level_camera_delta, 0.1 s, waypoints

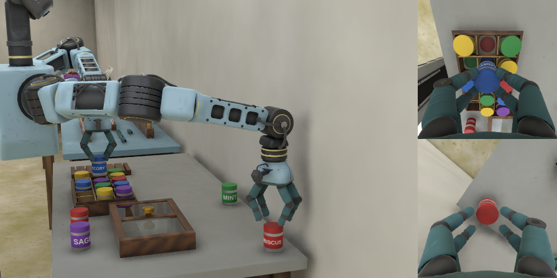R 145 418 1202, 0 100 0, -83 0 56, 42, tips 19 -29 131, 19 29 131, -19 29 131, -19 -29 131. L -348 371 1650, 0 100 0, 96 0 27, 26, tips 19 21 131, 19 -22 131, -19 -22 130, -19 20 131. Base. Camera 502, 0 19 98, 100 1 0

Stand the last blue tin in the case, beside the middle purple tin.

R500520499500500500501t500500500i500501500m500500500r500500500 L499533499500499500484t499494498i500512497m500511497r500488496 B500500500
